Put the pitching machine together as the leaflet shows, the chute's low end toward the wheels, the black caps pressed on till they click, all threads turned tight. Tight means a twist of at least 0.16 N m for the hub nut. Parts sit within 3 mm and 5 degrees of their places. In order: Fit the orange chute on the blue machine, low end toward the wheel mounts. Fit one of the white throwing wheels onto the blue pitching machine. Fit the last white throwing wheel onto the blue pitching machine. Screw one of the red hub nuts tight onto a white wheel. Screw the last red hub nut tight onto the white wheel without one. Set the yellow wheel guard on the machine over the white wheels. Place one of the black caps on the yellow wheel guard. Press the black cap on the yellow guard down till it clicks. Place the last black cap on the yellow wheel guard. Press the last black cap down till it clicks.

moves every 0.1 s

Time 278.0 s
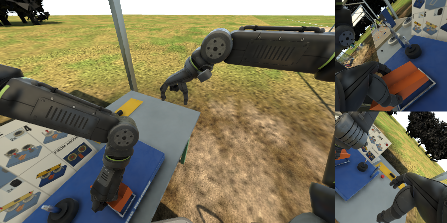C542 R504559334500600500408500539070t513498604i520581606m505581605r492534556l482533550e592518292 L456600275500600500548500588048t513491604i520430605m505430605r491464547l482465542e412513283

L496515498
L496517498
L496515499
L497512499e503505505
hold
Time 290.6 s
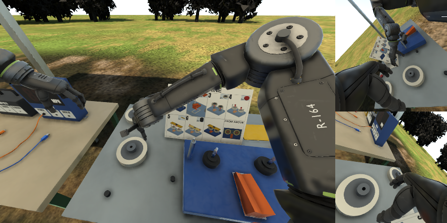C542 R468599327501600500449501586070t513498604i520581606m505581605r492534556l482533550e546519308 L416559323500600500404500471070t513502604i520419605m505420605r492466556l482467550e376528248

R462540491501519501500e449546513
R468536492501516501500e458546509
R478528494500511501500e473541507
R488520496500507501500e485531505
R496511498e494519503
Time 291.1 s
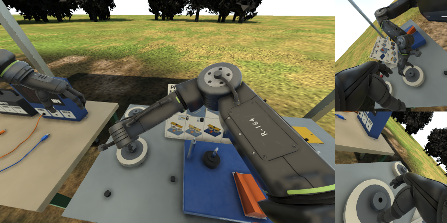C542 R455614325500600500469500595070t513498604i520581606m505581605r492534556l482533550e531537313 L416559323500600500404500471070t513502604i520419605m505420605r492466556l482467550e376528248

Re497508501
hold
hold
hold
R501506500t500503500i500499500m500497500e502512503
R501512500t500506500i500496500m500495500e502524505
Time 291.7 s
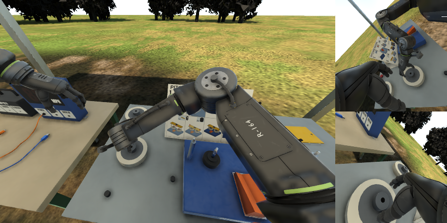C542 R454615325500600500470500595069t513499604i520580606m505580605r492534556l482533550e530539313 L416559323500600500404500471070t513502604i520419605m505420605r492466556l482467550e376528248

R501519500m500495500e504531506
R502521500t500505500i500497500m500495500e504532505
R501518499t500505500i500497500m500495500e502527503
R501513499t500505500i500497500m500495500e502523502
R501507499t500505500i500497500m500495500
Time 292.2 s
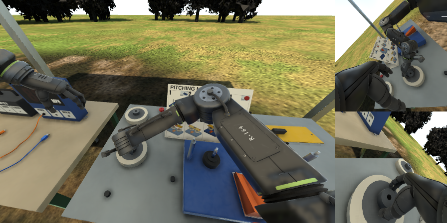C542 R454623325500600500470500595054t513507604i520575606m505572605r492534556l482533550e531552315 L416559323500600500404500471070t513502604i520419605m505420605r492466556l482467550e376528248

Rt500505500i500497500m500495500
Rt500505500i500496500m500495500
Rt500504500m500495500
Rt500504500i500496500m500495500
Rt500504500i500496500m500495500
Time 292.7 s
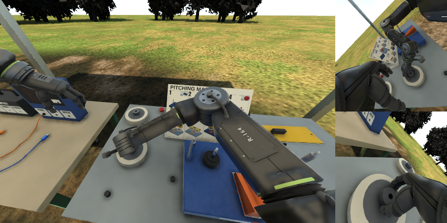C542 R454624325500600500470500595042t513513604i520570606m505564605r492534556l482533550e532553315 L416559323500600500404500471070t513502604i520419605m505420605r492466556l482467550e376528248

Rt500499500i500496500m500499500
Ri500495500
Ri500495500
Ri500494500
Rt500505499i500497499m500497499
Rt501516498i499493499m500492498r500501498l501501498
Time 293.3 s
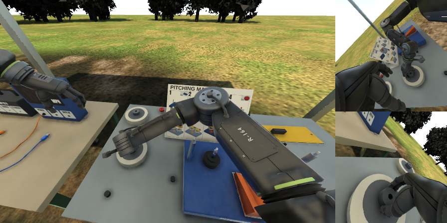C542 R454624325500600500470500595038t513513604i520564606m505563605r492534555l482533550e532553315 L416559323500600500404500471070t513502604i520419605m505420605r492466556l482467550e376528248

R503493498500499500500t502526494i499488497m500487496r500500497
R507485497500497500500t502528493i499485497m500486496l501500498
R515471495500492500500t502528492i499483496m499484495r500500498l500500498
R525459493500487500500r500500498l500500498
R533449491500482500500t502529491r500500498l500500498
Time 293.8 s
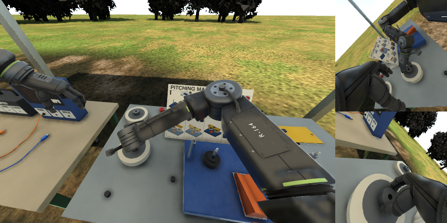C542 R460615323500600500460500592035t513514605i520562605m505562605r492534552l482533547e539548316 L416559323500600500404500471070t513502604i520419605m505420605r492466556l482467550e376528248

R537446489500480500500i498485496m500486495r500500498l500500498
R539447489500479500500
R539449488500478500500r500500498l500501498
R539450488500478500500
R539450488500478500500
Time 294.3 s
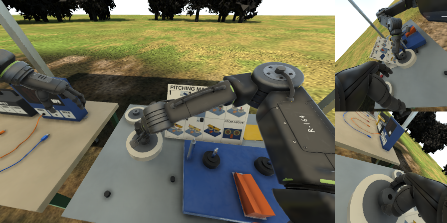C542 R476593318500600500433500574035t513514605i520562605m505562605r492534549l482534544e563536313 L416559323500600500404500471070t513502604i520419605m505420605r492466556l482467550e376528248

R539451488500478500500r500501499l500501499
R539452489500478500500
R539453489500478500500
R539453489500478500500
R539454488500478500500r500501499
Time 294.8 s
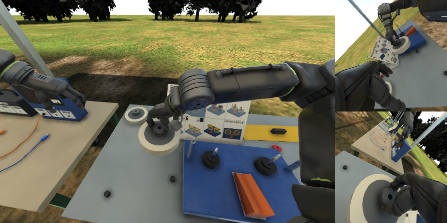C542 R493574314500600500413500549035t513514605i520562605m505562605r492535548l482535543e587530303 L416559323500600500404500471070t513502604i520419605m505420605r492466556l482467550e376528248

R539456488499478500500
R536461489499480500500e532504477
R531468490499482500500e525505481
R522481493500487500500e517505487
R514492496500492500500e510505493
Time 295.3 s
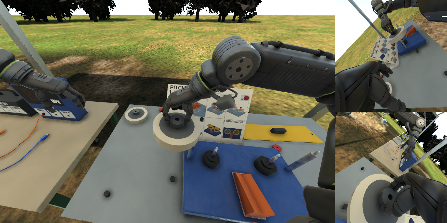C542 R506561310500600500403500525035t513514605i520562605m505562605r492535547l482535543e600532293 L416559323500600500404500471070t513502604i520419605m505420605r492466556l482467550e376528248

R507499498500496500500e505503497
hold
hold
hold
B500499499
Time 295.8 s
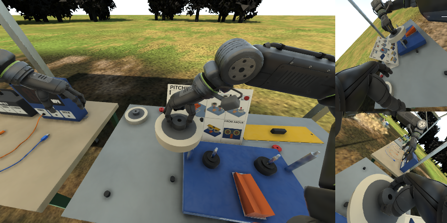C542 R507562309500600500403500522035t513514605i520562605m505562605r492535547l482535543e601533292 L416559323500600500404500471070t513502604i520419605m505420605r492466556l482467550e376528248

B501495492
B503488480
B505478465
B507469451
B508462440
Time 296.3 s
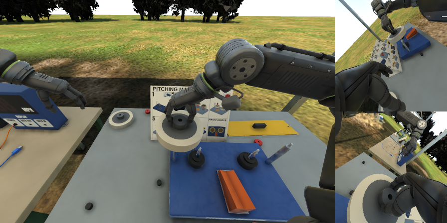C542 R507562310500600500403500522035t513514605i520562605m505562605r492535547l482535543e599533294 L417559323500600500404500471070t513502604i520419605m505420605r492466556l482467550e374528245

B508458432
B508455427
B509454425
B509455427
B508458433
